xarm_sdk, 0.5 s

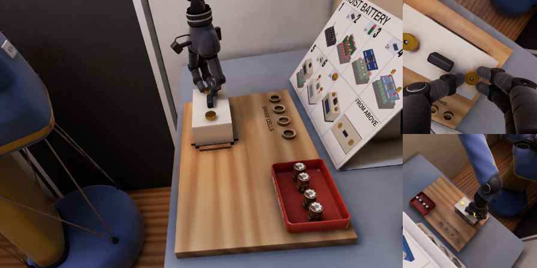R 595 -438 118, 0 0 -100, 4 100 0, 19, tips 0 -20 174, 15 21 176, -15 22 176. Base. Camera 286 -1038 515, 30 71 -64, 86 -50 -15
arm.set_servo_cartesian([594.6, -438.3, 117.5, -179.9, 0.0, 177.8])
arm.set_gripper_position(104)
arm.move_thumb(0.0, -19.9, 174.1)
arm.move_index(15.2, 20.7, 176.0)
arm.move_middle(-15.2, 21.8, 176.0)
base.move(0.0, 0.0, 0.0)

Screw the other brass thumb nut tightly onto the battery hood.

arm.set_servo_cartesian([596.2, -437.4, 119.3, -179.8, 0.0, 218.2])
arm.set_gripper_position(201)
arm.move_thumb(0.0, -30.2, 178.1)
arm.move_index(15.2, 28.6, 179.8)
arm.move_middle(-15.2, 27.1, 178.8)
base.move(-0.1, 0.0, 0.0)
